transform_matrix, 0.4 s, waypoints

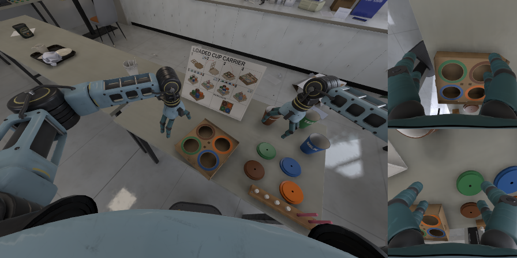R 507 -330 135, 1 12 -99, -70 -71 -10, 92, tips 19 -55 131, 19 53 131, -19 53 132, -19 -53 131. L 465 119 149, 0 0 -100, 81 -58 0, 112, tips 18 66 131, 19 -66 131, -19 -66 131, -19 66 131. Base. Head 6 56. Camera 125 6 630, 55 6 -83, 10 -100 0
right matrix: 0.713 -0.701 0.013 0.507 -0.697 -0.706 0.124 -0.330 -0.078 -0.098 -0.992 0.135; gripper: 0.092; thumb: 0.019 -0.055 0.131; index: 0.019 0.053 0.131; middle: -0.019 0.053 0.132; ring: -0.019 -0.053 0.131
left matrix: 0.581 0.814 0.000 0.465 0.814 -0.581 0.002 0.119 0.001 -0.001 -1.000 0.149; gripper: 0.112; thumb: 0.018 0.066 0.131; index: 0.019 -0.066 0.131; middle: -0.019 -0.066 0.131; ring: -0.019 0.066 0.131
base: 0.000 0.000 0.000
head: 0.100 0.980

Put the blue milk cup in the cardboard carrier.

right matrix: 0.696 -0.718 0.002 0.480 -0.717 -0.696 0.025 -0.506 -0.016 -0.019 -1.000 0.130; gripper: 0.096; thumb: 0.019 -0.056 0.131; index: 0.019 0.056 0.131; middle: -0.019 0.056 0.131; ring: -0.019 -0.056 0.131
left matrix: 0.581 0.814 -0.001 0.464 0.814 -0.581 0.004 0.119 0.002 -0.003 -1.000 0.149; index: 0.019 -0.066 0.132
